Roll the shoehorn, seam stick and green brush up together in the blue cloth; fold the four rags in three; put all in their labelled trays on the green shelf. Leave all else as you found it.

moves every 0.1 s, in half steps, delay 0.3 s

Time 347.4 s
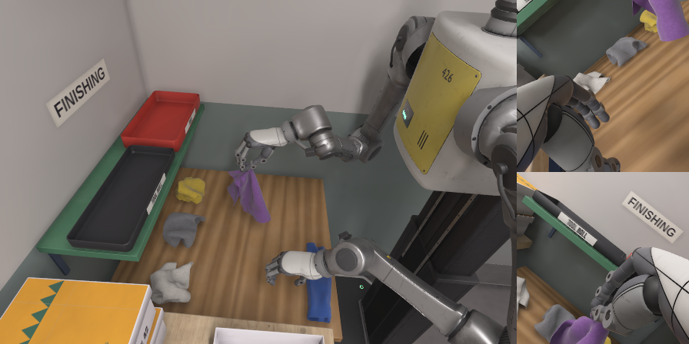C541 R498635415458591496410458492000t518547633i524558635m506558635r489554632e602646462 L529686356487599504596514476050t513482634i525416635m506416635r489416631e626637291

Rt501511496
Rt501511495
Rt501512495r500499499
Rt501512495
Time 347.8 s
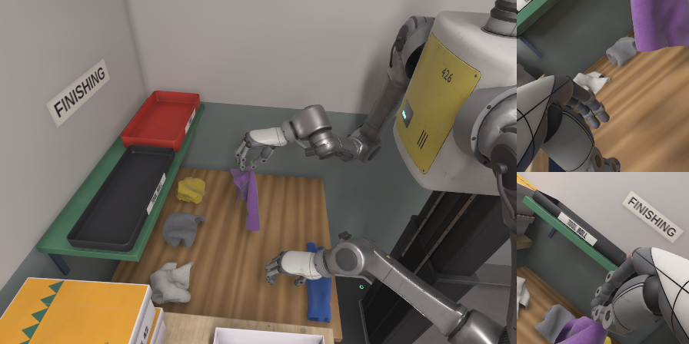C541 R498635415458591496410458492000t518547632i524557635m506558635r489554632e602646462 L529686356487599504596514476050t513482634i525416635m506416635r489416631e626637291

Rt501512495
Rt501512495
Rt501512495
Rt501512495
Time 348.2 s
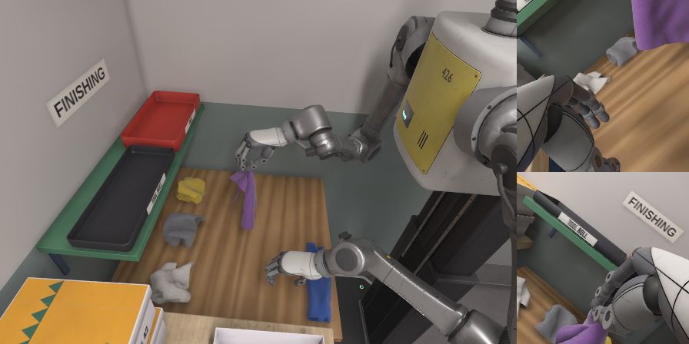C541 R499635415458591496410458492000t518547632i524557634m507558636r489553631e602646462 L529686356487599504596514476050t513482634i525416635m506416635r489416631e626637291

Rt501512495
Rt501512495
Rt501512495
Rt501512495
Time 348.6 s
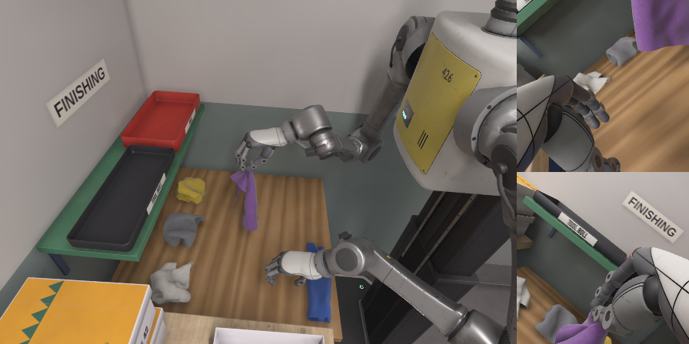C541 R499635415458591496410458492000t518547632i524557634m507558636r489553631e602646462 L529686356487599504596514476050t513482634i525416635m506416635r489416631e626637291

Rt501512495
Rt501512495
Rt501512495
Rt501512495
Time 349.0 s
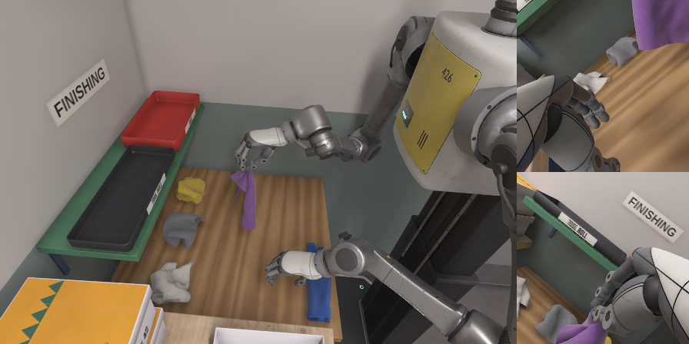C541 R499635415458591496410458492000t518547632i524557634m507558636r489553631e602646462 L529686356487599504596514476050t513482634i525416635m506416635r489416631e626637291

Rt501512495
Rt501512495
Rt501512495
Rt501512495
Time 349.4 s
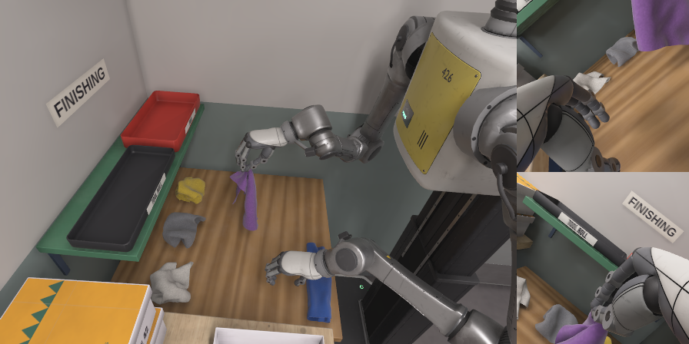C541 R499635415458591496410458492000t518547632i524557634m507558636r489553631e602646462 L529686356487599504596514476050t513482634i525416635m506416635r489416631e626637291

Rt501512495
Rt501512495
Rt501512495
Rt501512495
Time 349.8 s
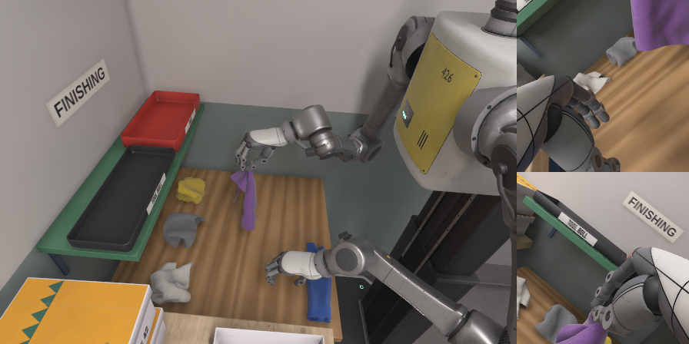C541 R499635415458591496410458492000t518547632i524557634m507558636r489553631e602646462 L529686356487599504596514476050t513482634i525416635m506416635r489416631e626637291

Rt501512495
Rt501512495
Rt501512495
Rt501512495
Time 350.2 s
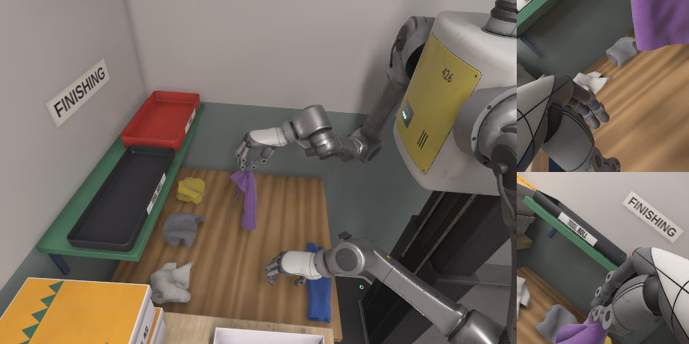C541 R499635415458591496410458492000t518547632i524557634m507558636r489553631e602646462 L529686356487599504596514476050t513482634i525416635m506416635r489416631e626637291

Rt501512495
Rt501512495
R502498504t501512495 L499494504503502502500
R503498510t501512495 L492486517511504506500
R504498514t501512495 L485478526518506509500
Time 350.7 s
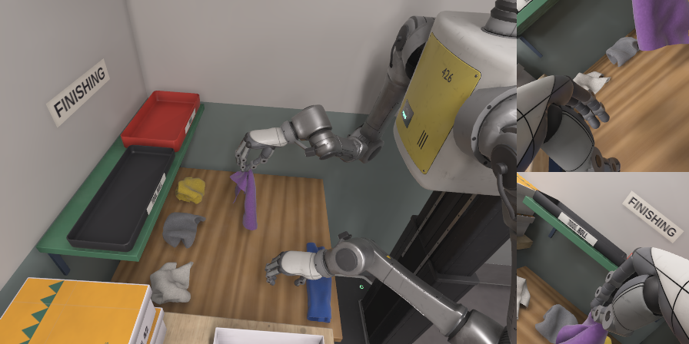C541 R499635415458591496410458492000t518547632i524557634m507558636r489553631e602646462 L529686356487599504596514476050t513482634i525416635m506416635r489416631e626637291

R505498517502500501500t501512495 L481476531521508512500
R502498517t501512495 L482476529521508512500
R502498517t501512495 L482476529523508513500
R505498517t501512495 L482476529523508513500
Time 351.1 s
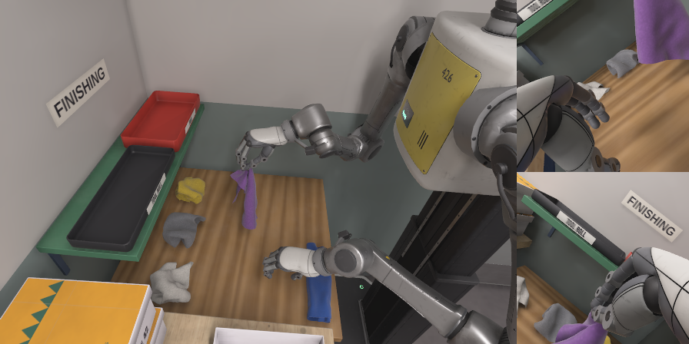C541 R499635417458591496410458492000t518547632i524557634m507558636r489553631e603646464 L527683360482598513594521474050t513482634i525416635m506416635r489416631e626637291

R505498517t501511495 L482476529521508512500
R503500515t501512495 L484474530521506512500
R502500517t501512496 L482476532523506513500
R504498518t501512496 L481476531523508513500
